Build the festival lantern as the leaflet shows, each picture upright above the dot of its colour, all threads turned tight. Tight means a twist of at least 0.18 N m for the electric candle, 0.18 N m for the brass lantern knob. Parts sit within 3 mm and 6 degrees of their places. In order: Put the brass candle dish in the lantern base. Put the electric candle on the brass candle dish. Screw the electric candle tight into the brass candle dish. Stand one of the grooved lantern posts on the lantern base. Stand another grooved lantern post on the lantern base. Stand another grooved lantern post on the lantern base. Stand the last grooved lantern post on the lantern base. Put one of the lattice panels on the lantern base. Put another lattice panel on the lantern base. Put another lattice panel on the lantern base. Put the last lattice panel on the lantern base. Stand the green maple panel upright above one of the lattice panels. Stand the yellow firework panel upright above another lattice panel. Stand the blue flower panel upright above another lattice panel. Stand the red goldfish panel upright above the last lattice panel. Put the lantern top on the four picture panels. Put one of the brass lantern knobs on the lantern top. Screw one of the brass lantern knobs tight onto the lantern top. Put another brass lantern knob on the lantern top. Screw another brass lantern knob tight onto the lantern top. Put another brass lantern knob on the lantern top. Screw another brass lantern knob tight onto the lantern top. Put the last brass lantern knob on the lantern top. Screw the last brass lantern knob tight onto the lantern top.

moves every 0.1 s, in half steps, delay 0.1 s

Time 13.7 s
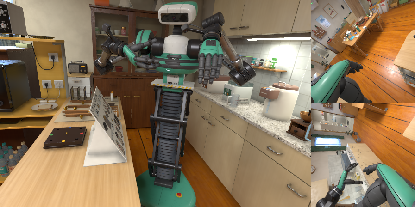C519 R498507426595468492518571432096t515488623i523606624m506606625r490540566l478539560e421537520 L541528403500600499524501597096t515512623i521394624m504394625r487393622l472396602e607530462

R425428492546510397500e506536537
R414430497543506402500e503530537
R405434501539504407500e500524536
R397442501537502411500e497518536
R391452503537500411500e497516536
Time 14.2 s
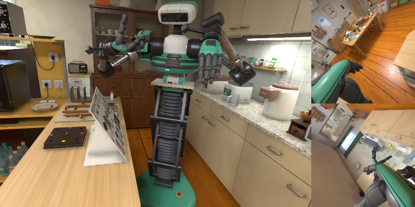C519 R475487423539417461572554456096t515488623i523606624m506606625r490540566l478539560e422545529 L541528404500600499524501597096t515512623i521394624m504394625r487393622l472396602e607530462

R389466502537498411500e498516537
R389482502539496411500e497512538
R393498502542492412500e497510538
R401514503542490412500e498510537
R411528504542488412500e499510539
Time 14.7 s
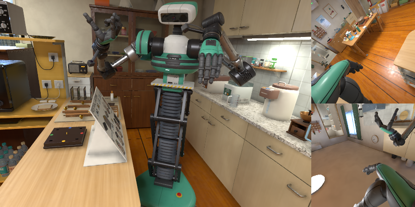C519 R445482422478431431595499470096t515488623i523606624m506606625r490540566l478539560e420548539 L541528404500600499524501597096t515512623i521394624m504394625r487393622l472396602e607530462

R425540507545484412500
R443550509546482414500
R461556514547480416500e498504537
R481560518548476417500e500502536
R499560524548472420500e498500537
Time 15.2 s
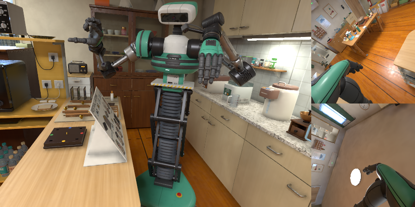C519 R429496423460493409576443471096t515488623i523606624m506606625r490540566l478539560e419548549 L541528404500600499524501597096t515512623i521394624m504394625r487393622l472396602e607530462

R517556532547470423500e498496537
R534552540548466425500e497496536
R551544548549464426500e496492534
R562538557550462431500e496490534
R567526568551460432500e496488534
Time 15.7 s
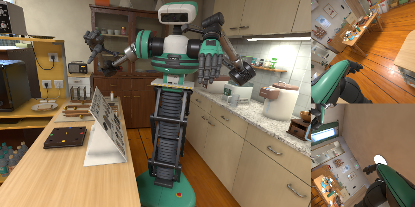C519 R438512433502549413538419456096t515488623i523606624m506606625r490540566l478539560e418547558 L541528404500600499524501597096t515512623i521394624m504394625r487393622l472396602e607530462

R546518583552464434500e502494539
R482518582548488449500e516510545
R401526568536520471500e530526545
R338540563530548487500e540532545
R308554573529562493500e544534548
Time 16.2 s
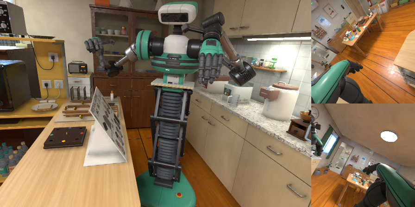C519 R435520453534569436508430429096t515488623i523606624m506606625r490540566l478539560e421549569 L542528404500600499524501597096t515512623i521394624m504394625r487393622l472396602e607530462

R302564596532568493500e547530548
R307572622532570491500e549526549
R320574649534574487500e551520550
R338574671536576486500e551514550
R358572691535576484500e552510549
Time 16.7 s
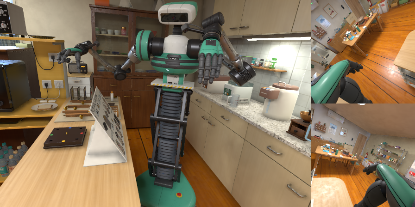C519 R387537482506583445455453424096t515488623i523606624m506606625r490540566l478539560e434556581 L541528403500600499524501597096t515512623i521394624m504394625r487393622l472396602e607530462

R380568705532574483500e551506548
R405564715531574482500e551502548
R429556718530574480500e549500544
R452546720527572482500e548496540
R473536715525568483500e547494538
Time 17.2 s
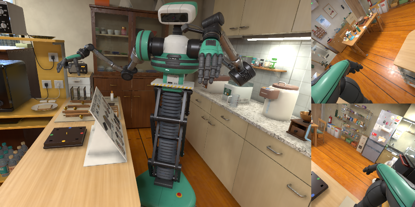C519 R361552535493595468410480460096t515488623i523606624m506606625r490540566l478539560e447558593 L541528404500600499524501597096t515512623i521394624m504394625r487393622l472396602e607530462

R492526707523564484500e545492535
R507518695522562486500
R521510679520558487500
R528504661518552491500
R535500645516548492500
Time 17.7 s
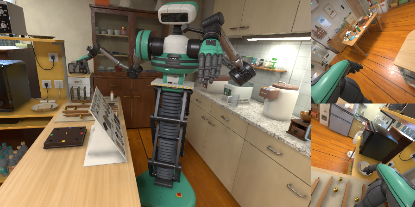C519 R362557589494599489401496514096t515488623i523606624m506606625r490540566l478539560e460555603 L541528404500600499524501597096t515512623i521394624m504394625r487393622l472396602e607530462

R537496627513542491500
R536494608512536492500
R533494589511532495500
R528494570509526496500e513498506
R523494552505518497500
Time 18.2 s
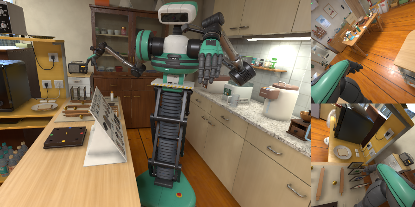C519 R370556613497600498409498542096t515488623i523606624m506606625r490540566l478539560e466553607 L541528404500600499524501597096t515512623i521394624m504394625r487393622l472396602e607530462

R515496533503512498500
R508498516
hold
hold
hold
R508504512500496500500t500505501i500492501m500495500
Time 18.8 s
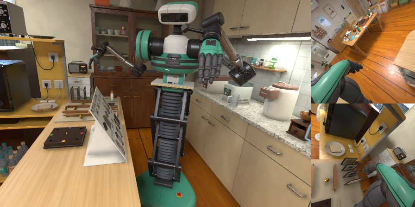C519 R372555619498600500413498549096t515488623i523606624m506606625r490540566l478539560e467553608 L541528404500600499524501597096t515512623i521394624m504394625r487393622l472396602e607530462

R518512527500492500500t500510501i500486501m500489500
R528538546500488500500t500511501i500486501m500488500
R534564554500486500500t500513500i501489500m500488500
R538580561500484500500t500510500i501496500m500490500
R541582562501482502500t500505500i500497500m500495500
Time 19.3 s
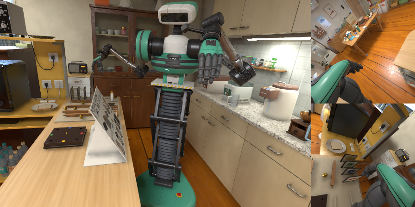C519 R378565629499600501409499541072t515503624i524588626m506591625r490540566l478539560e477556606 L541528404500600499524501597096t515512623i521394624m504394625r487393622l472396602e607530462

R541582562501482502500t500504500
R541580562502484499500t500511500i499494500m500496500r500500498l501501498
R538580561502484499500t500504500i500499500m500498500r500500499l501500500e517518479
R539580563500482500500t500498500m500499500r500500501e499528469
R540582560500482500500r500500501e491526472
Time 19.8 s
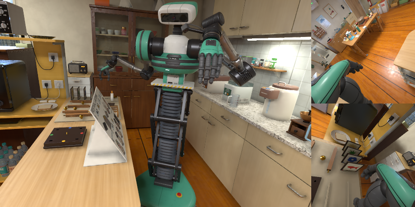C519 R387583644499600502404499527057t515513624i523584626m506586625r490540565l479539559e485558603 L542528404500600499524501597096t515512623i521394624m504394625r487393622l472396602e607530462

R540582560503482501500e495510489
R539582558503482501500
R538578561501484502500
R537578559500484500500
R536576553502486499500
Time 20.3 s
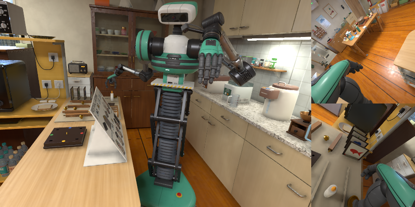C519 R397604660499600502401498512063t515507624i524586626m506586625r490540566l479539560e483560601 L541528404500600499524501597096t515512623i521394624m504394625r487393622l472396602e607530462

R522564533503490501500
R509548513
R501526502
hold
hold
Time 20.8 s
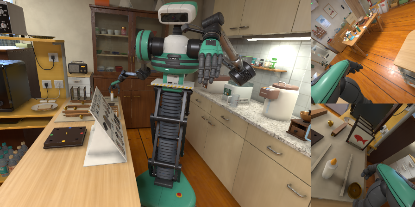C519 R401619668499600502400498505063t515507624i524586626m506586625r490540566l479539560e478558604 L541528404500600499524501597096t515512623i521394624m504394625r487393622l472396602e607530462

hold
R501520502
R499538503
R498544501
R498534501
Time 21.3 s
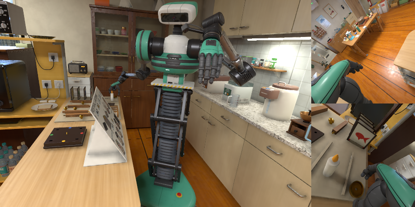C519 R401623668499600502400498505063t515507624i524586626m506586625r490540566l479539560e476558604 L542528404500600499524501597096t515512623i521394624m504394625r487393622l472396602e607530462

R500520500
hold
hold
hold
hold
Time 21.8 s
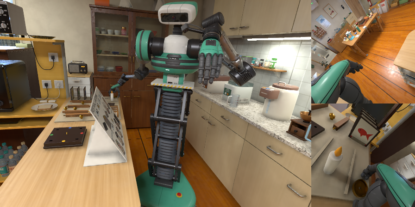C519 R401628668498600502400498505064t515507624i524586626m506586625r490540566l479539560e474558604 L542528404500600499524501597096t515512623i521394624m504394625r487393622l472396602e607530462

Rt500505500i500496500m500495500
hold
Rt500505500i500496500m500495500
Rt500504500i500495500m500495500
Rt500504500m500495500
Rt500504500i500495500m500495500
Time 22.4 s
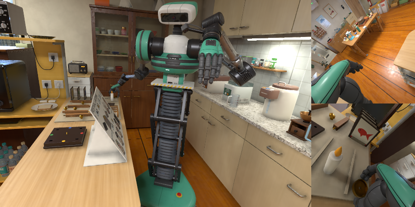C519 R401628668498600502400498505053t515513624i524581626m506580625r490540566l479539560e474558604 L541528404500600499524501597096t515512623i521394624m504394625r487393622l472396602e607530462

Rt500504500i500495500m500495500
Rt500504500i500494500m500495500
Rt500499500i500494500m500495500
Rt500501500i500499500m500499500
Rt500507499i500498499m500498499r500500499l500500499
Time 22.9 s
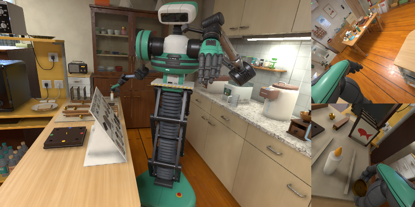C519 R401627668498600502400498505044t515516625i524575626m506574626r490540566l479539560e474558604 L541528404500600499524501597096t515512623i521394624m504394625r487393622l472396602e607530462

Rt500513498i500497499m500497498r500500497l500500497
Rt501515498i499494499m500495498
Rm500494498r500500497l501500497
R500488500i499493499m500493498r500500497l501501497
R498466501
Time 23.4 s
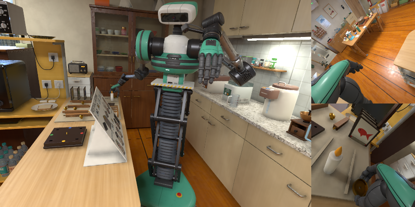C519 R401627668499600502400498505041t515518624i524575625m506574625r490540563l479539556e474558604 L541528404500600499524501597096t515512623i521394624m504394625r487393622l472396602e607530462

R498450501r500500497l500500498
R498450501m500493499r500501497l500500498
R502466499498500501500
R500482500
Rr500501498l500501498
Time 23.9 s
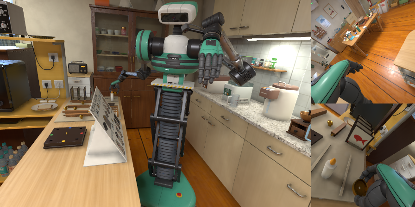C519 R401618668498600502400498505041t515518624i524574625m506573625r490541558l479540553e478557604 L542528404500600499524501597096t515512623i521394624m504394625r487393622l472396602e607530462

hold
hold
R501470497500498500500r499501499l500501499
R499442488500496500500e518502498
R496432457500488500500
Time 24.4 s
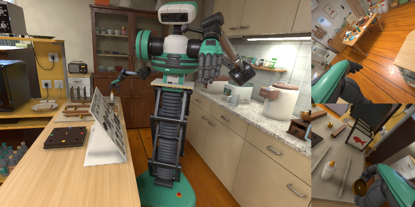C519 R401614668498600502400498504041t516518624i524574625m506573626r490542556l478541551e479557605 L541527404500600499524501597096t515512623i521394624m504394625r487393622l472396602e607530462

R491440422500478500500
R487446401500472500500e522530464
R486450396500468500500e497542449
R488452395499468498500e481544443
R488452395497468499500e485534452
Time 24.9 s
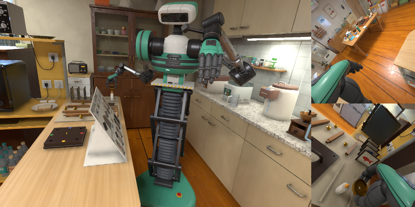C519 R399599647497600503401498483041t516518624i524574625m506573626r490542556l478542551e484563597 L542528404500600499524501597096t515512623i521394624m504394625r487393622l472396602e607530462

R488450395497470499500e481528457
R489450397498470501500e487522466
R487448398500470500500e491514475
R489450397499468498500
R486450396497468499500
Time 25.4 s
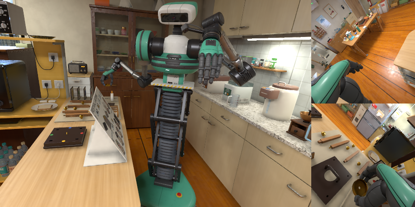C519 R397586621496600503409498458041t516518624i524574625m506573626r490542556l478542551e482570587 L541528404500600499524501597096t515512623i521394624m504394625r487393622l472396602e607530462

R488452395498468501500e497500502
R488452395498468501500e492500503
R489456394497468499500e483500499
R485458392497468499500e472502494
R485460392498468501500e470500498
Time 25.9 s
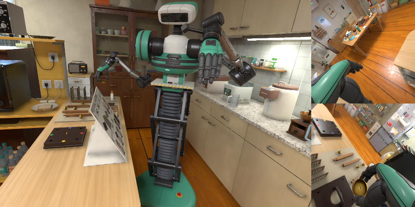C519 R394574591496600502426498433041t516518624i524574625m506573626r490542556l478542551e478570586 L542527404500600499524501597096t515512623i521394624m504394625r487393622l472396602e607530462

R487464391500468500500e475492517
R487466391500468500500e477482534
R487472391498468501500e470478534
R487474391498468501500e462476533
R488478388498466501500e453476527
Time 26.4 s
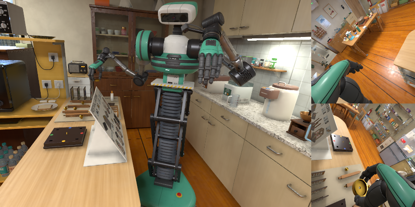C519 R391567566495600502445499416041t516518624i524574625m506573626r490542556l478542551e473568591 L541528404500600499524501597096t515512623i521394624m504394625r487393622l472396602e607530462

R487480386498466501500e442482510
R487484386497468502500
R485488385497468502500
R487492384498466501500
R488494385498466501500
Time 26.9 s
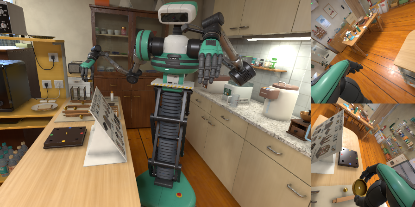C519 R388563536494600500472498404041t516518624i524574625m506573626r490542556l478542551e458563592 L541528404500600499524501597096t515512623i521394624m504394625r487393622l472396602e607530462

R487498386498466501500
R485500385498466501500
R487502384498466501500
R487504384497466502500
R488504385497468502500
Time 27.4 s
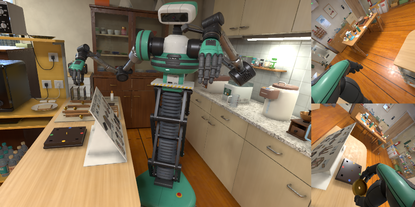C519 R386563507494600499502499400041t516518624i524574625m506573626r490542556l478542551e438559583 L541528404500600499524501597096t515512623i521394624m504394625r487393622l472396602e607530462

R488504385497468502500
R487504384496466501500
R487506384496466501500
R488512385497468502500
R488524392497470502500
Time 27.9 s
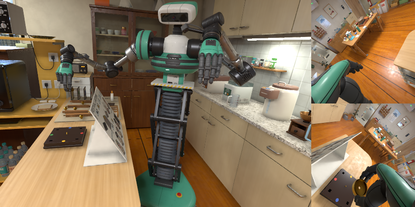C519 R383565478495600497531498405041t516517624i524574625m506573626r490542556l478542551e421549567 L541528404500600499524501597096t515512623i521394624m504394625r487393622l472396602e607530462

R490554417497476502500
R493584447497484502500
R498606475
R500612493
R501616502
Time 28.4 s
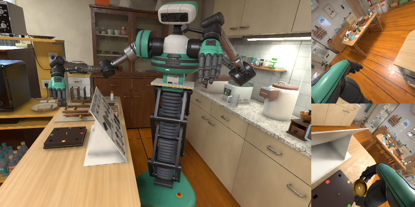C519 R381584463495600495545498411041t516517624i524574625m506573626r490542556l478542551e417546552 L541528403500600499524501597096t515512623i521394624m504394625r487393622l472396602e607530462

R501616502
R502614499498500501500
R502606499
R503584501
R501558502
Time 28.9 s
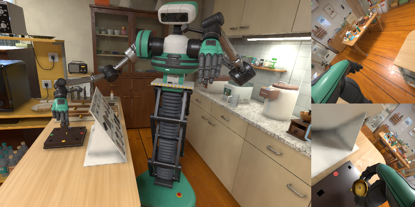C519 R381612463495600495545497411041t516517624i524574625m506573626r490542556l478542551e424554548 L541528403500600499524501597096t515512623i521394624m504394625r487393622l472396602e607530462

R501530502t500513498m500493498r500501499
hold
hold
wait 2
R500500500502500499500
R503502501506500498500
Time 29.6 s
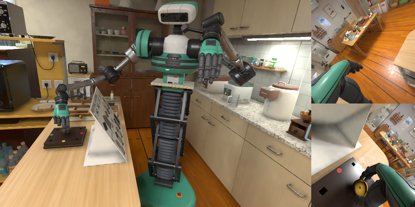C519 R381618463494600494545497411041t515518624i524574625m506573625r490543556l478542551e425555545 L541528404500600499524501597096t515512623i521394624m504394625r487393622l472396602e607530462

R506502501511500495500
R503504501509500496500
R500508500
R501510502
R503510501
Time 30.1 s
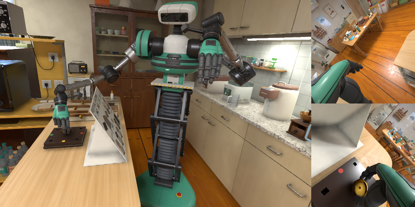C519 R382619463497600500545502411041t515518624i524574625m506573625r490543556l478542551e425554542 L541528403500600499524501597096t515512623i521394624m504394625r487393622l472396602e607530462

R500508500
R500508500
R500508500
R503510501
R502506499
